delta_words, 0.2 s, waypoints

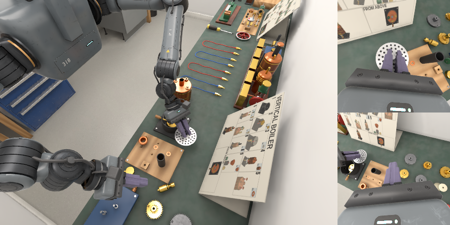R -89 521 119, 71 71 3, 6 -1 -100, 0. L 58 677 357, 39 71 -59, -84 0 -55, 13. Base. Camera 779, -2 82 57, 100 2 0

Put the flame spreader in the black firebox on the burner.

R right 0 L left 21 up 9 away 39 tipaway 0 close 13 B500500500
